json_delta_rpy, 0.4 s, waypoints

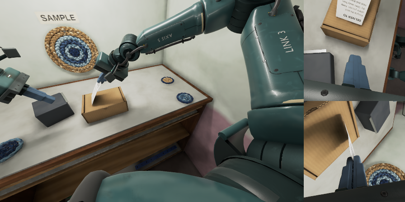R 550 -12 170, 49 57 -66, 3 75 67, 0. L 519 170 154, 4 -54 -84, -100 -8 0, 0. Base. Camera 104 -36 395, 67 -33 -66, -44 -90 0

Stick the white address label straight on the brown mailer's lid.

{"right": {"position": {"x": -0.8, "y": -24.4, "z": -42.7}, "rotation": {"roll": 0.1, "pitch": 0.1, "yaw": 0.0}, "grip": 0.01}, "left": {"position": {"x": 23.9, "y": -85.6, "z": -22.4}, "rotation": {"roll": -0.2, "pitch": -0.4, "yaw": 0.0}}, "base": {"forward": 0.1, "left": 0.0, "turn_left": 0.0}}
